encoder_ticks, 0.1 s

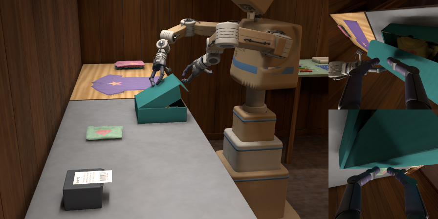R joints 96 30 -104 83 -34 13 31, 534 -71 152, 27 65 -71, -57 70 43, 16, tips 0 -16 146, 0 16 146. L joints 107 25 -111 128 -27 -33 87, 392 -12 192, 45 -66 -60, 20 73 -65, 16, tips 0 16 146, 0 -16 146. Torso joints 460. Base. Camera 746 1788 628, -13 -94 -32, -99 14 0
3143,2385,864,2998,1664,2200,2400,16,0,-16,146,0,16,146,3263,2333,780,3507,1737,1667,3035,16,0,16,146,0,-16,146,460,0,0,2048

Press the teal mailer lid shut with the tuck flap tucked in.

3142,2385,864,2996,1664,2201,2399,17,0,-18,147,0,16,146,3258,2336,779,3501,1742,1671,3024,17,0,16,146,0,-17,147,460,0,0,2048
